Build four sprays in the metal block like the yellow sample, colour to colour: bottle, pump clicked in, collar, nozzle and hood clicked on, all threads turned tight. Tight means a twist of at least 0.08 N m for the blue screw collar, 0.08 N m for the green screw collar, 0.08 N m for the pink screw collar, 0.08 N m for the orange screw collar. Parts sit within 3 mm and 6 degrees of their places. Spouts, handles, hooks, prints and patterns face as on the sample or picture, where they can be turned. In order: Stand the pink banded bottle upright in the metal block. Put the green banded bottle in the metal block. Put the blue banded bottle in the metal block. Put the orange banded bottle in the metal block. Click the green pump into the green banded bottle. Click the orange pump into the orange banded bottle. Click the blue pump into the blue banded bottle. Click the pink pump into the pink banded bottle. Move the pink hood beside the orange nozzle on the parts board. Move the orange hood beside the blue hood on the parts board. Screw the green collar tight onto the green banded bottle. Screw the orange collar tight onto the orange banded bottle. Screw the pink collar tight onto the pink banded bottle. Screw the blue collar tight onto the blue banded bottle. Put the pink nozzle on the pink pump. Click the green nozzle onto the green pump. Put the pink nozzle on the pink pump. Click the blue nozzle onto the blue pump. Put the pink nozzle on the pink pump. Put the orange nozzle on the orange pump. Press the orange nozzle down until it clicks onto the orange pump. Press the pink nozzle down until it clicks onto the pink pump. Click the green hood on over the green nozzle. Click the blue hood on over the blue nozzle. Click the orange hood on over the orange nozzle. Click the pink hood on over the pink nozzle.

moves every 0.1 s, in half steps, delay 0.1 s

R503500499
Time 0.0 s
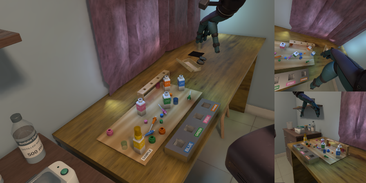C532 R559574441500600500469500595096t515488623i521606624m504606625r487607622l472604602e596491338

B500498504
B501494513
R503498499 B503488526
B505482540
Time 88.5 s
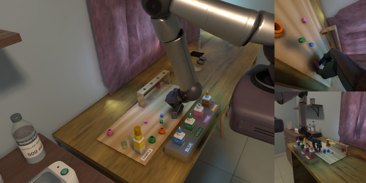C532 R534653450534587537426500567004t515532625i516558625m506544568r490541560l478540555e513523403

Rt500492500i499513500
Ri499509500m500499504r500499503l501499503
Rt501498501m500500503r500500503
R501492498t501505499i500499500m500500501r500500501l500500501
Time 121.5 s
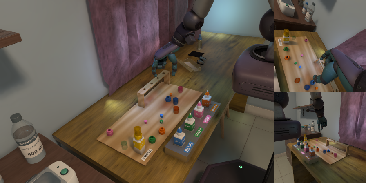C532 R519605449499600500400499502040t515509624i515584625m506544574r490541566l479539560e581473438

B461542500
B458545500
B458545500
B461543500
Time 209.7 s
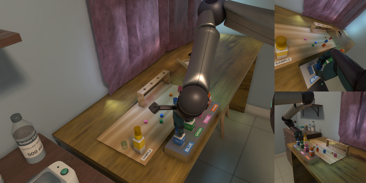C532 R526632393500600500511500599020t515528624i523563625m507562625r490543556l478542551e558542436

R501500498500642500500
R501502498500640500500
R503502499500640500500
R503502499498640499500
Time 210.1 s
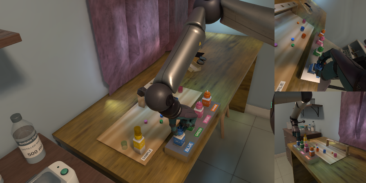C532 R526632393500600500581500559020t515528624i523563625m507563626r490543556l478542551e555540432

R503500499498640499500
R503500499497640501500
R501502498500640500500e583528563
R500502500500638500500e598532567
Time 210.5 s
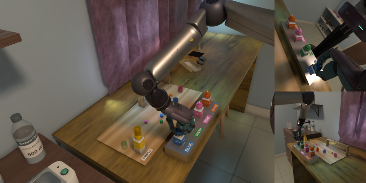C532 R526632392500600500598500482020t515528624i523563625m507563626r490543556l478542551e562544440

R500502500498632499500
R502500501497620501500
R503500499497590501500
R501500498499556502500t501512497i499495498m500495498
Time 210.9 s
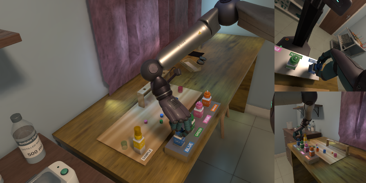C532 R526632392500600500558500418020t515528624i523563625m507563626r490543556l478542551e579547450

R501500498500520500500t501504499i500498499m500498499
R500500500500492500500t500499500i500501500m500501500
R502500501500454500500t500497500i500503500m500503500
R500500500500420500500t500495500i500505500m500505500
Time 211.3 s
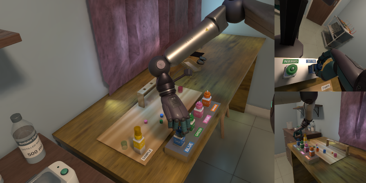C532 R526632392500600500539500408022t515527624i523563625m507563626r490543556l478542551e584546452

R501500498500392500500t500493500i500509500m500510500r500498503l500499504
R501500498500376500500t500496500i500507501m500507500r500499503l500499503e405502447
R501498498500368500500r500498507l501498506
R501498498500366500500r500499503l500499503
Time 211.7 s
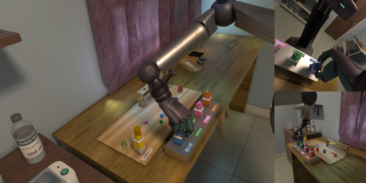C532 R526633393500600500582500442036t515521624i523572625m507572626r490542558l478541553e571547446

R500498500500366500500t500501500i500499500r500500502l500500503
R502498501502364501500r500499503l500500502e443476449
R502498501502364501500
R503498499502364501500r500499503e460444450
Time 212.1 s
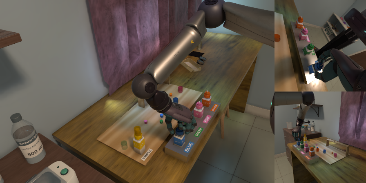C532 R525633393500600499598500518036t515521624i523572626m507573626r490541562l478540557e559544437

R503496499503366499500r500500502l501500501
R502498501503366499500
R502498501500366500500
R504498501500366500500l500499501
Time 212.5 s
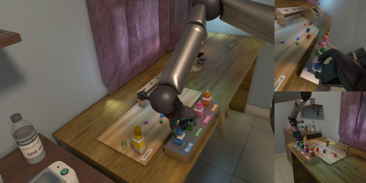C532 R525632392500600500555500583036t515522624i523572626m507573626r490540565l479540559e553535430

R504498500500366500500e528446505
R504498500500366500500
R503498499500366500500e557444525
R503498499500366500500
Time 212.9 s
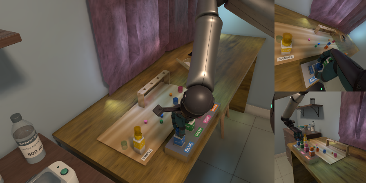C532 R525633393500600500479500598036t515522624i523572626m507573626r490540566l478539560e557525430

R503498499499366502500e588444539
R504498500499366502500
R504498501499372502500e601452538
R504498501499386502500
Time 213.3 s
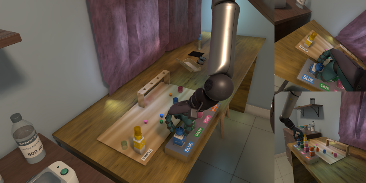C532 R525633392500600500415500553036t515522624i523572626m507573626r490540566l478539560e570515435

R504498501499416502500
R503498503499446502500t500505500i500494500m500494500
hold
Rt500505500i500493500m500494500
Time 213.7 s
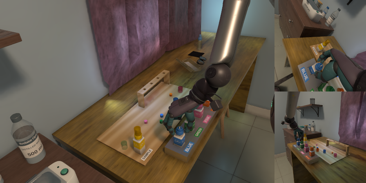C532 R526632392500600500400500500034t515522624i523571626m507572626r490540566l478539560e582510439

Rt500505500i500493500m500494500
Rt500504500i500493500m500494500
Rt500499500i500498500m500494500
Rt501504499i500496499m500498499
